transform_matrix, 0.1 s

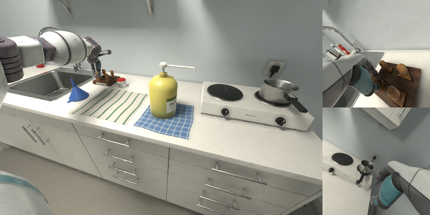R 701 -256 1216, 17 3 -99, 97 16 17, 39, tips 21 28 153, 30 88 155, 6 88 154. L 729 947 971, -1 7 -100, -34 -94 -6, 6, tips 21 -45 153, 30 -73 154, 6 -71 154. Base. Head 34 36. Camera 229 49 1332, 68 45 -59, 55 -83 0
right matrix: -0.168 0.971 0.168 0.701 0.986 0.165 0.031 -0.256 0.002 0.171 -0.985 1.216; gripper: 0.039; thumb: 0.021 0.028 0.153; index: 0.030 0.088 0.155; middle: 0.006 0.088 0.154
left matrix: 0.940 -0.340 -0.013 0.729 -0.339 -0.938 0.068 0.947 -0.035 -0.060 -0.998 0.971; gripper: 0.006; thumb: 0.021 -0.045 0.153; index: 0.030 -0.073 0.154; middle: 0.006 -0.071 0.154
base: 0.000 0.000 0.000
head: 0.587 0.626

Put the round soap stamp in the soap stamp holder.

right matrix: -0.168 0.971 0.168 0.701 0.986 0.165 0.030 -0.256 0.002 0.171 -0.985 1.216; gripper: 0.040; middle: 0.006 0.089 0.154
left matrix: 0.940 -0.340 -0.013 0.729 -0.339 -0.938 0.068 0.947 -0.036 -0.060 -0.998 0.964; gripper: 0.000; thumb: 0.021 -0.051 0.151; index: 0.030 -0.068 0.152; middle: 0.006 -0.068 0.152
